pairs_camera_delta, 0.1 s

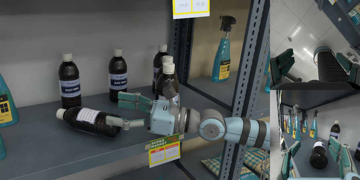R -45 50 601, -97 -14 19, 24 -46 86, 87. L -275 362 80, -1 92 38, 34 -36 87, 120. Camera 372, 1 -92 -38

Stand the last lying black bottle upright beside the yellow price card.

R: position x=-18 y=-6 z=+12 rotation rx=-4.2 ry=+4.0 rz=-8.5 | L: position x=+0 y=+0 z=+0 rotation rx=+0.1 ry=+0.0 rz=-0.1
